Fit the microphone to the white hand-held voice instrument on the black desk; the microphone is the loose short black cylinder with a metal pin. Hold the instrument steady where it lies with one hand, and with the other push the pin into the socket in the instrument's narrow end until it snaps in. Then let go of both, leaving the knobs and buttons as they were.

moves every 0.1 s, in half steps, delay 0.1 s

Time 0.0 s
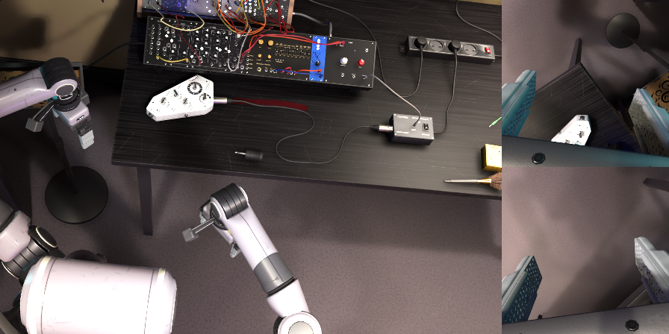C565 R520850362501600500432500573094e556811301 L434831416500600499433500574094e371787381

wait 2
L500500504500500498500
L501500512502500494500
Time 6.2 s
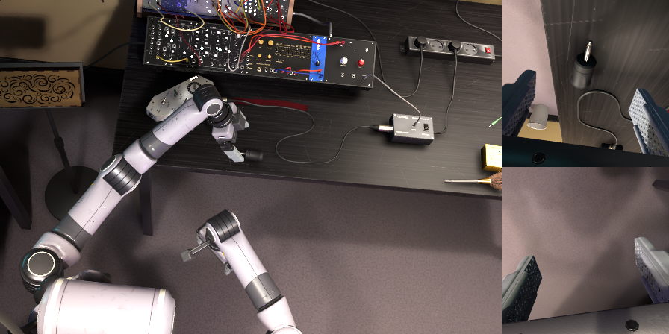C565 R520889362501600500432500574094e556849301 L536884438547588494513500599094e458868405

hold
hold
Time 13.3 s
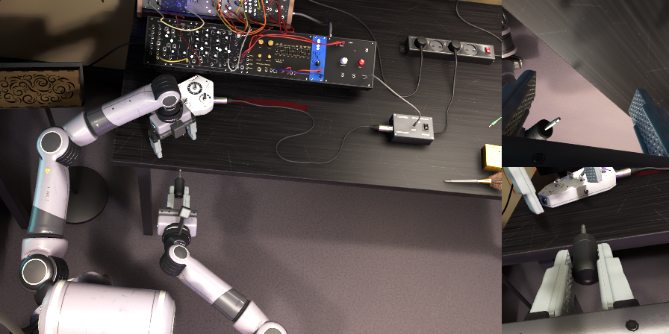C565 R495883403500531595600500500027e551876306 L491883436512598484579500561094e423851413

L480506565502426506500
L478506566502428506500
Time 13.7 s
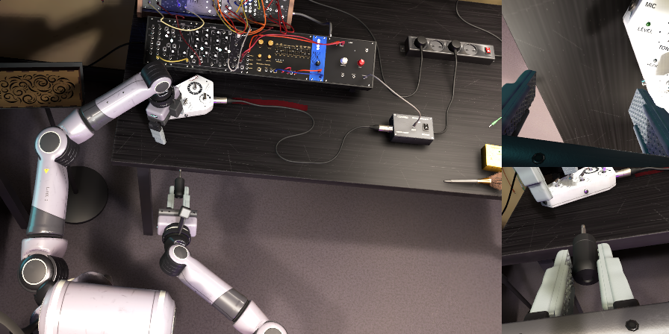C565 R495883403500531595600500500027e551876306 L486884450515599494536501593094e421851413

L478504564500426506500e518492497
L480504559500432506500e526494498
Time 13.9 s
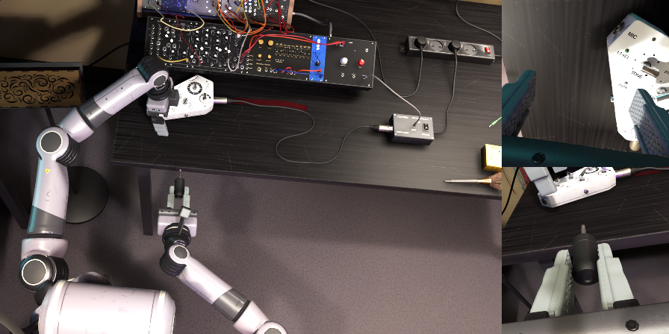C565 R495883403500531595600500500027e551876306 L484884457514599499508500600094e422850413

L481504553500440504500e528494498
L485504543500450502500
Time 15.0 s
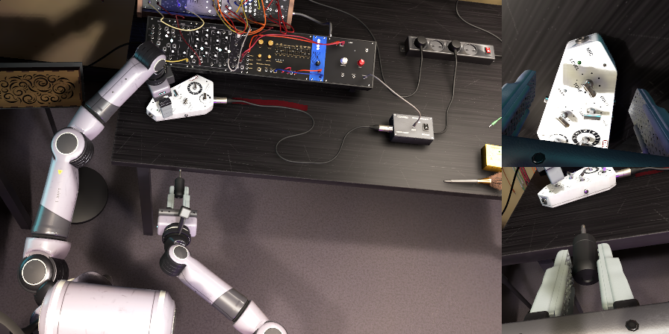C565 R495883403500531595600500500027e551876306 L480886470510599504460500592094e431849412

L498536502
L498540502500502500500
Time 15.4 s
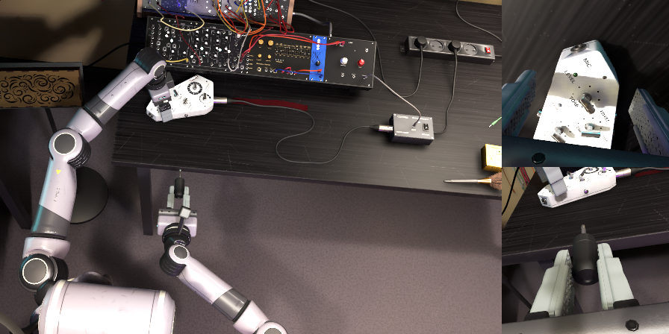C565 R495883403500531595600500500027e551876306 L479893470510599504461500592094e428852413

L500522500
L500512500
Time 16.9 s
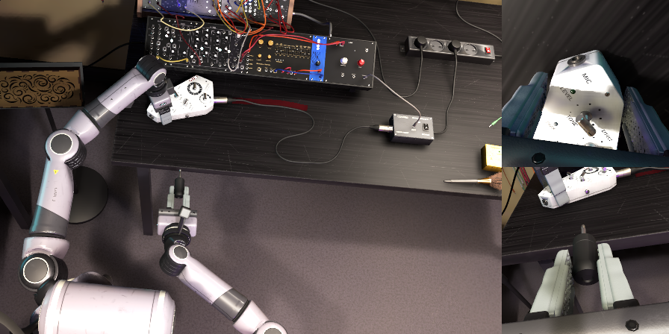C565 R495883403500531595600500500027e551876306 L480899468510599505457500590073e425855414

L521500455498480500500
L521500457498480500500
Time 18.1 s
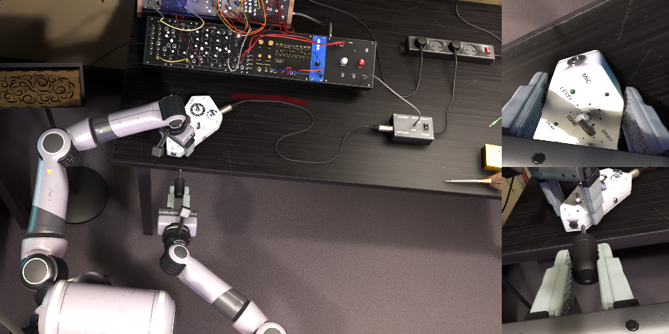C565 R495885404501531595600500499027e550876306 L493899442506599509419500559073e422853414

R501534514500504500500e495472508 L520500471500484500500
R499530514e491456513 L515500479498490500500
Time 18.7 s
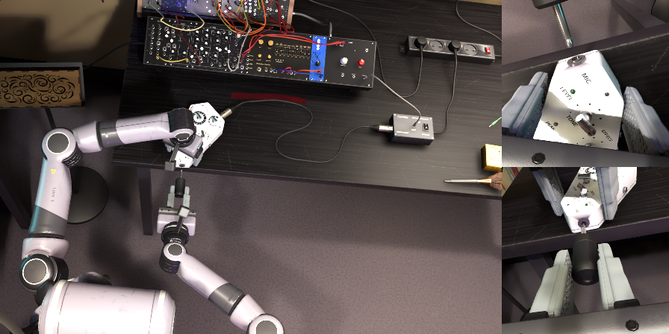C565 R495893408503531595600500496027e548869309 L497899435505599509412500548073e424852414

hold
hold
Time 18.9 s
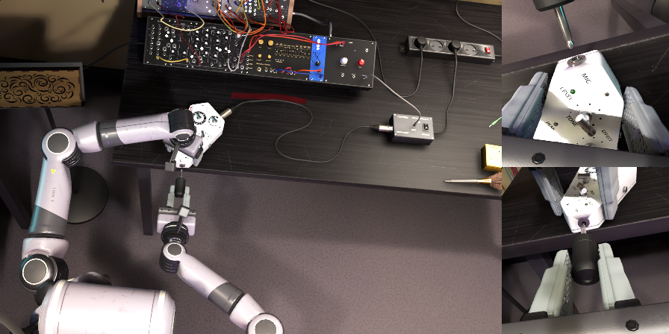C565 R495893408504531595600500496028e548868309 L498899435505599509412500548073e424852414

hold
R500502504500498500500
R503504508
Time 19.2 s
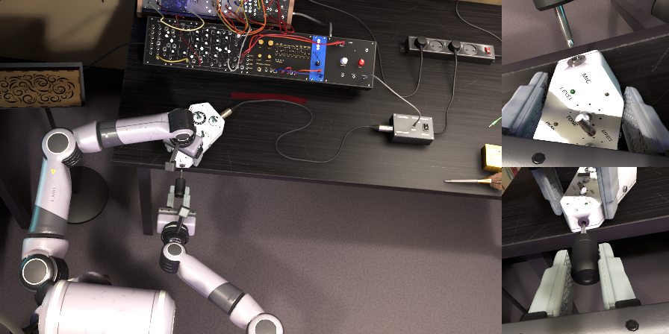C565 R495893408504531595600500496029e548869309 L498899435505599509412500548073e424852414

R503506508500496500500e498492502
R503504508e500492500
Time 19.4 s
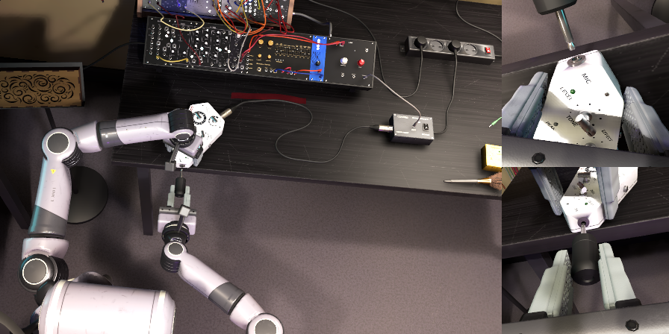C565 R495894408503531595600500497029e548869309 L498899435505599509412500548073e424852414

R503502510500498500500e500494500
R501500510
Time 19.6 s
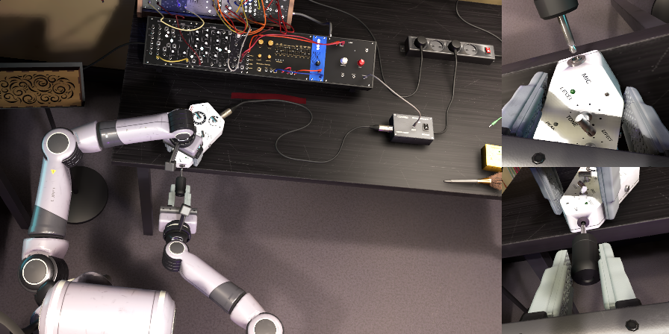C565 R496894409501531595600500498029e548868309 L498899435505599509412500548073e424852414

R499500512
R499498512
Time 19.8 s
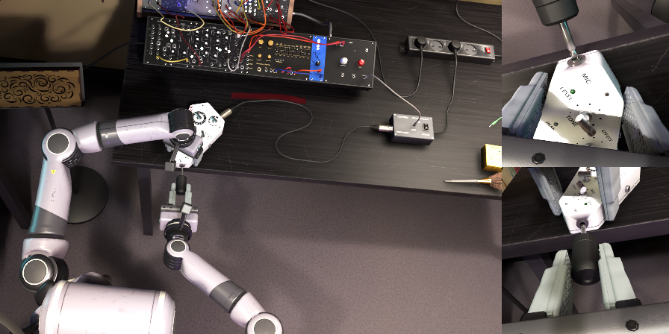C565 R496895410501531595600500499029e548868309 L498899435505599509412500548073e424853414

R501500510
R501500510
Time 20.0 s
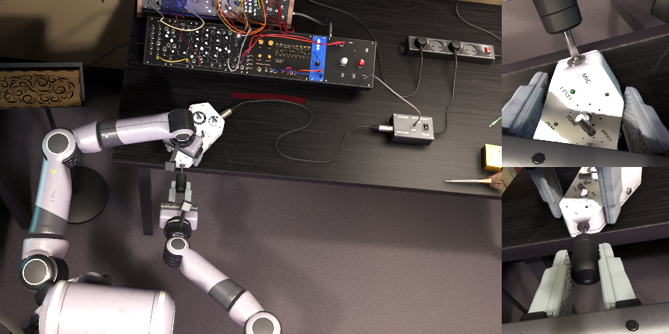C565 R496894412501531595600500499029e547867310 L498899435505599509412500548073e424853414

R501500512
R499500512
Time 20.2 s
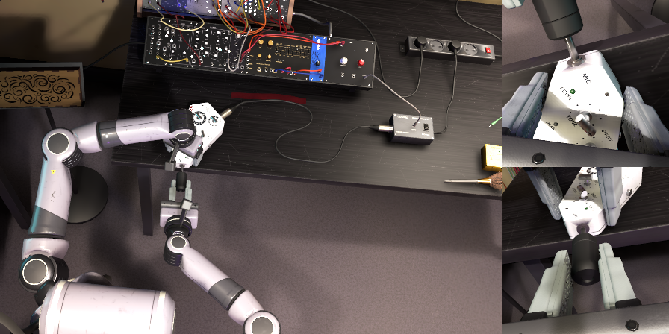C565 R496894413501531595600500499029e546868310 L498899435505599509412500548073e424853414

R499500510
R501500510
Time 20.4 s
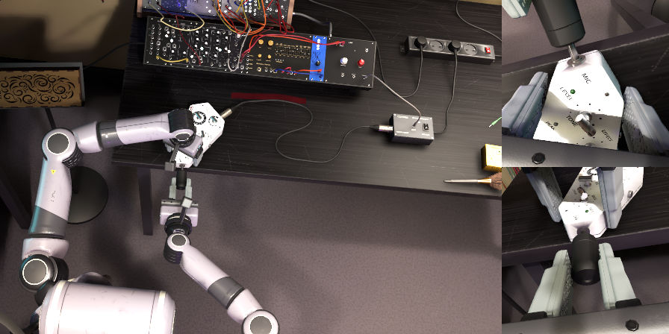C565 R496894414501531595600500499029e545868311 L498899435505599509412500548073e424853414

R501500510
R501500512
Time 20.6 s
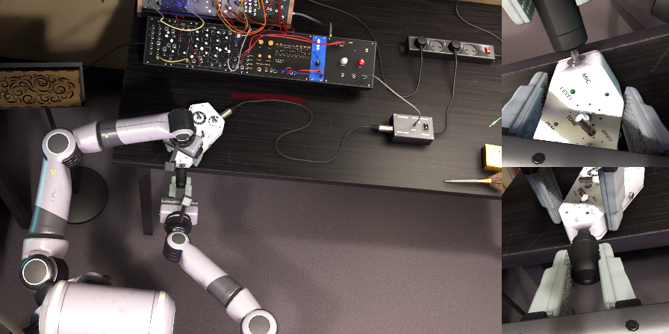C565 R496894415501531595600500499029e545868311 L498899435505599509412500548073e424853414

R499500512
R499500510
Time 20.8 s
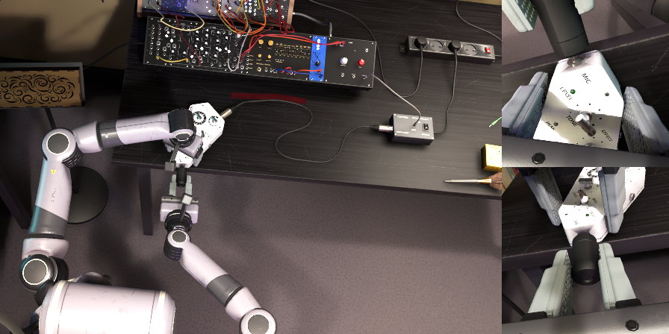C565 R496894416501531595600500499029e544868312 L498899435505599509412500548073e424853414

R501500510
R501500508
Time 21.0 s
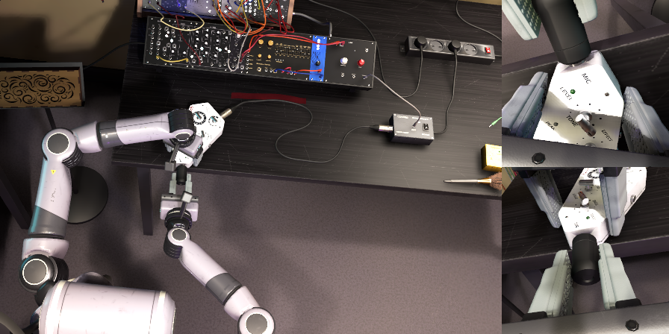C565 R496894418501531595600500499029e543868312 L498899435505599509412500548073e424853414

R501502508
hold
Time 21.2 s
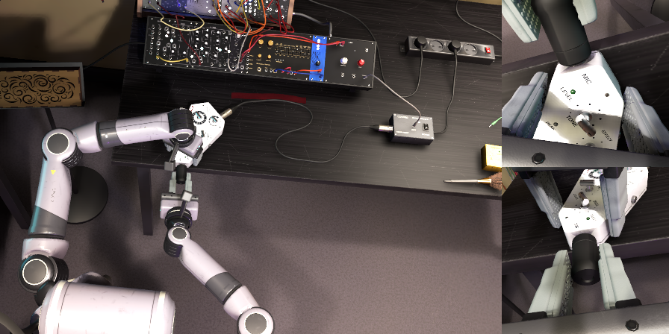C565 R495894418501531595600500499029e543868312 L497899435505599510413500549073e424853414

R502502506
hold
R502502500
R502502496
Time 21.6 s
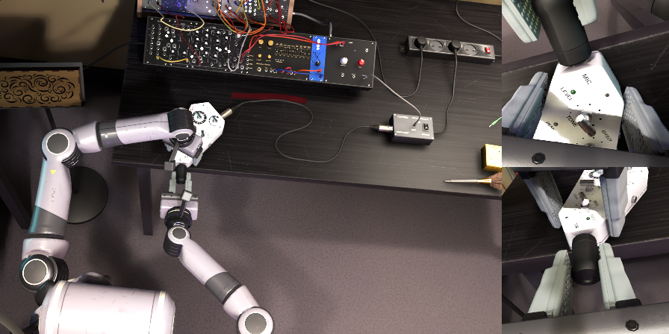C565 R495894418501531595600500499029e543868312 L497899435505599510413500549073e424853414

R502502494
hold
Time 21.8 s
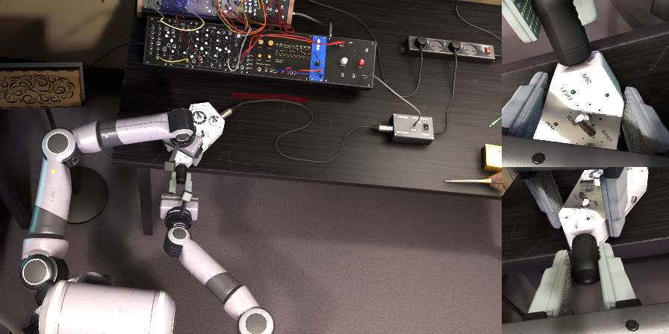C565 R496894418501531595600500499029e543868312 L497899435505599510413500549073e424853414

hold
R502502498500500500529
hold
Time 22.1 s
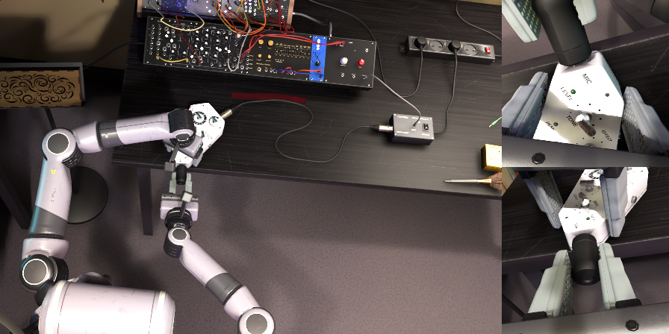C565 R496894418501531595600500499029e543868312 L497899435505599509413500549073e424853414

hold
hold
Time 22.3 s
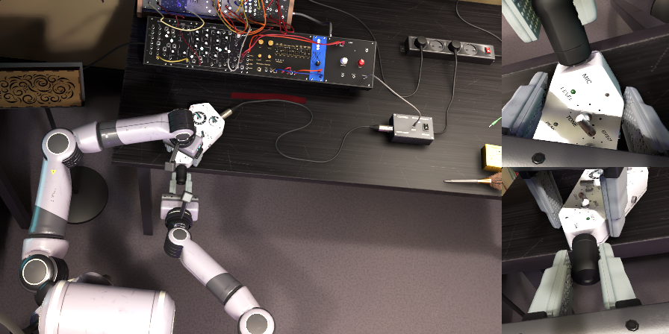C565 R496894418500531595600500500031e543868312 L497899435505599509413500548073e424853413

hold
hold
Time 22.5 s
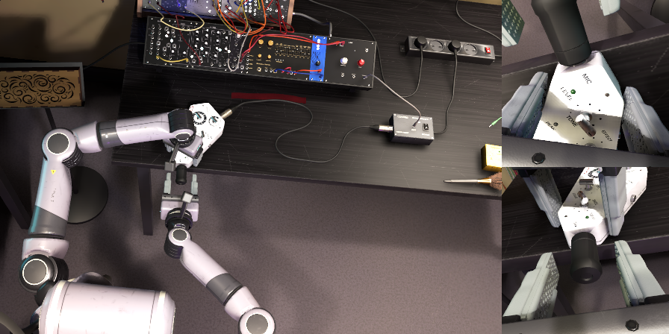C565 R496894417501531595600500499058e544868312 L497899435505599509413500548073e424853414

hold
R499494486
R500488468e519486489
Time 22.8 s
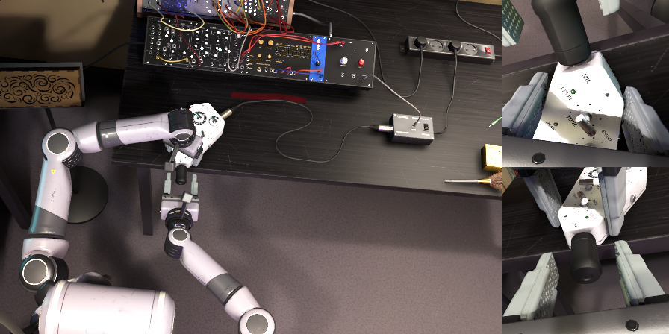C565 R496894417501531595600500499058e544868312 L497899435505599509413500548073e424853414

R501474450e529476482 Le498496500
R500462438e533470478
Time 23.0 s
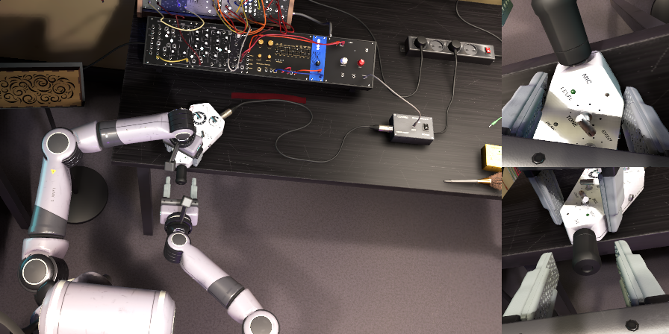C565 R496892413501531595600500499058e546867311 L497899435505599509413500548073e424852414

R500448436e534466474 L497500508500504500500
R500436444e527456476 L491500517500508498500
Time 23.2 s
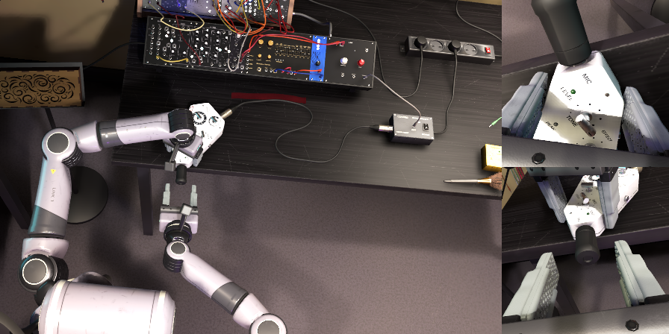C565 R496888405501531595600500499058e549864308 L497899435505599509413500549073e424852414

R499442460 L484500527500514498500
R498458474 L478500535500518500500
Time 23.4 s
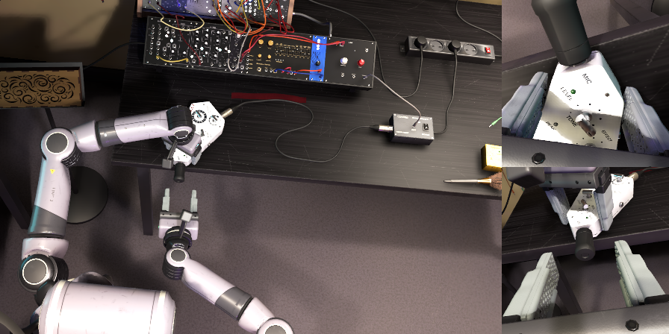C565 R496881400501531595600500499058e553859305 L496899437506599509415500552073e424852414

R499480488 L479500539500520500500
R500494496 L477500540500522500500
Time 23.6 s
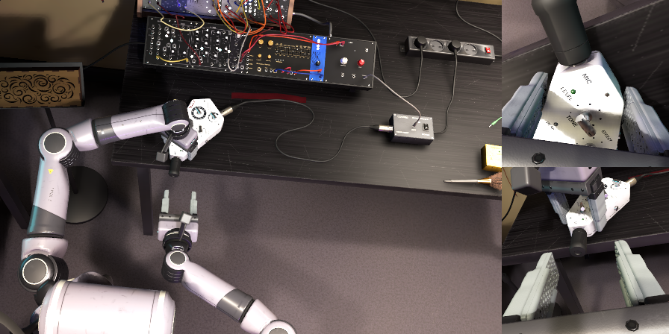C565 R495877397501531595600500499058e554856304 L494899441506599508419500559073e422853414

L477500540500522498500
L477500540500520498500
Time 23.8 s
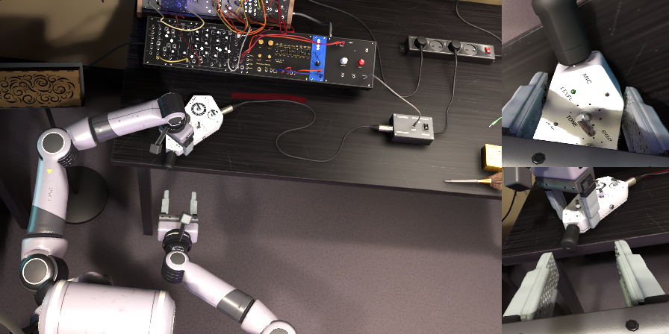C565 R495877397501531595600500499058e554856303 L491899445507599507425500566073e421853414

L479500541500520500500
L479500541502520500500
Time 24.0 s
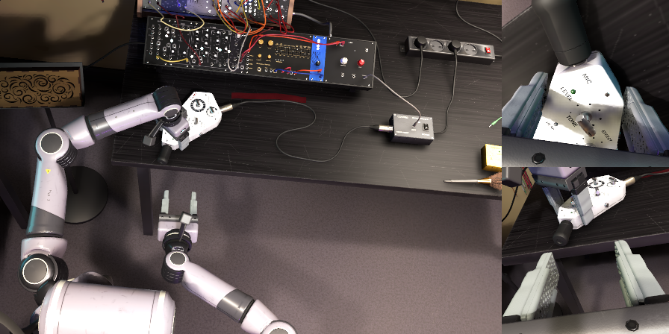C565 R495877397501531595600500499058e554856303 L489899449508599507430501572073e420854414

L479500541502520500500
L479500541500520498500
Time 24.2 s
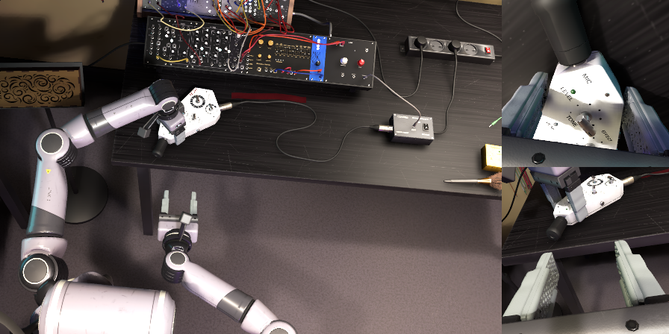C565 R495877397501531595600500499058e554856303 L487899454508599506436500577073e420855414

L481500541500520498500
L481502541502522500500
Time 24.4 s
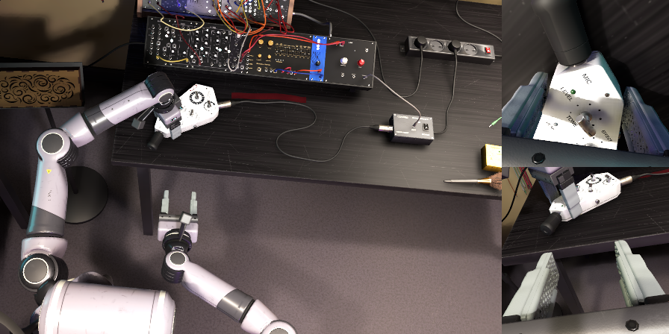C565 R495877397501531595600500499058e554856303 L485899458509599505443501582073e421855414

L481502543502522500500
L481502543500520500500
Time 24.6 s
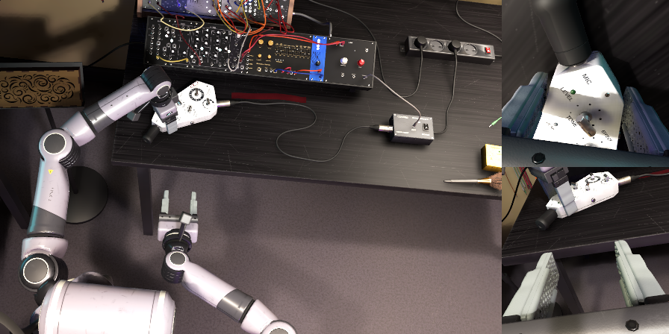C565 R495877397501531595600500499058e554856303 L483899463509599505450500587073e422855414

L484502537500516500500
L490502527500512500521
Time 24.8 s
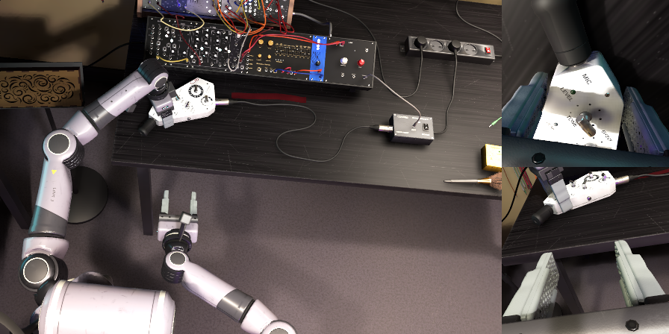C565 R495877397501531595600500499058e554856303 L481899467510599504457500590073e424855414

L493502516
hold
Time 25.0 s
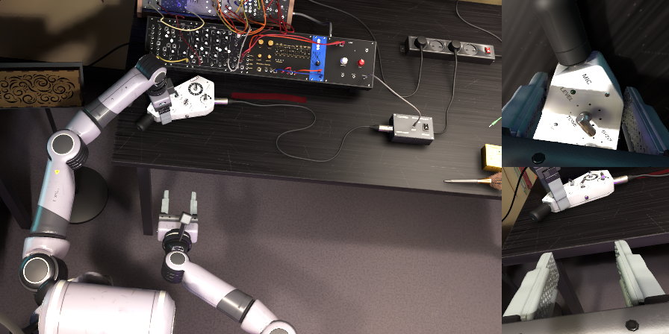C565 R495877397501531595600500499058e554856303 L480899470510599504461500592073e427855414

hold
L500502500500500500500
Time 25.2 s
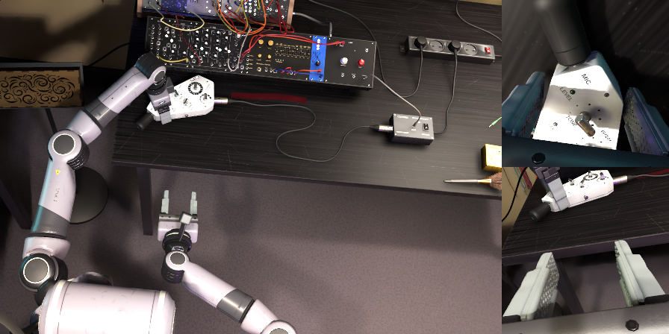C565 R495877397501531595600500499058e554856303 L479899470510599504461500592092e427855414

hold
L502498500
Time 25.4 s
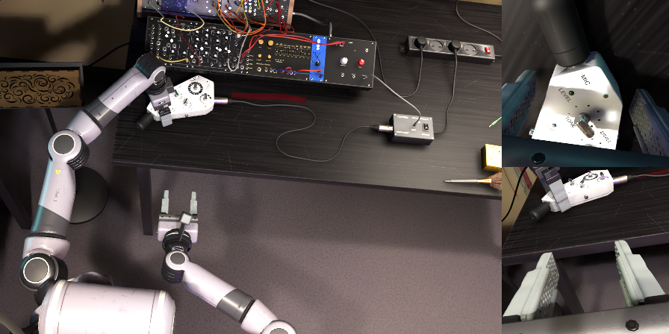C565 R495877397501531595600500499058e554856303 L479899470510599504461500592094e427855414

L500484500e504484498
L500464498
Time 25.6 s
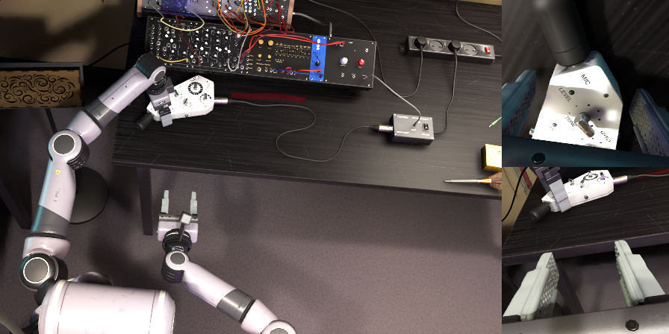C565 R495877397501531595600500499058e554856303 L479899470510599504461500592094e427855414

L498438494
L495422488
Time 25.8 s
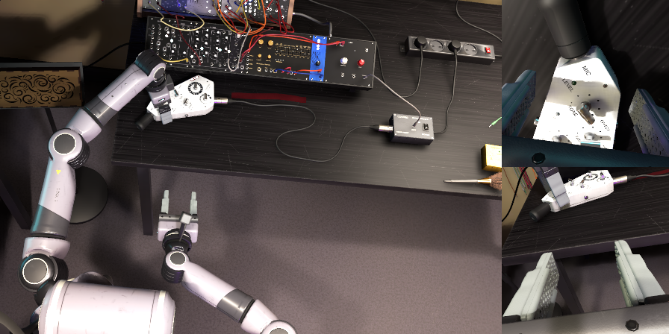C565 R495877397501531595600500499058e554856303 L479894470510599504461500592094e428853413

L488416473
L481422459
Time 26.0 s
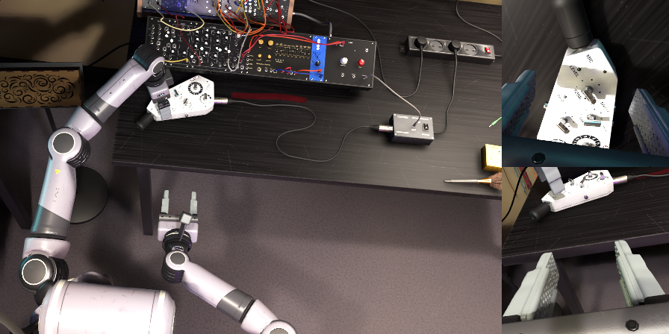C565 R495877397501531595600500499058e554856303 L479885468510599504461500592094e429849413

L482440463
L488460473
